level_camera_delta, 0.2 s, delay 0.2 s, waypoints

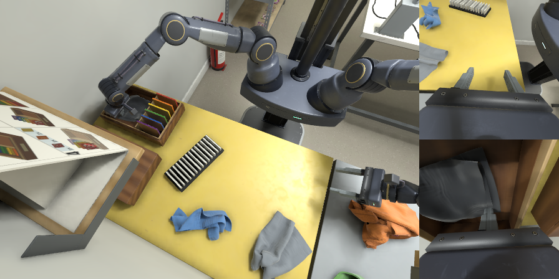R -452 775 503, -31 94 15, -44 1 -90, 0. L 415 696 157, -70 62 36, 46 0 89, 70. Base. Camera 801, -4 91 42, 100 4 0

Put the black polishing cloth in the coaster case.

R498501494500500500501 L500500500500500500500 B500501500
